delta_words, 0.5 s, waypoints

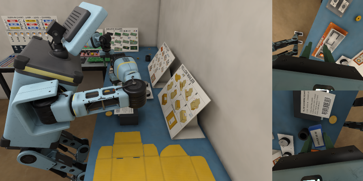R -95 548 831, -1 100 -1, -89 -1 -46, 37. L -225 533 1193, 1 100 1, 95 -1 31, 38. Base. Camera 700, 0 55 84, 100 -1 0

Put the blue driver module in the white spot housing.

R left 13 up 3 away 42 tipaway 1 ccw 6 close 10 L right 0 tipaway 0 B500500500
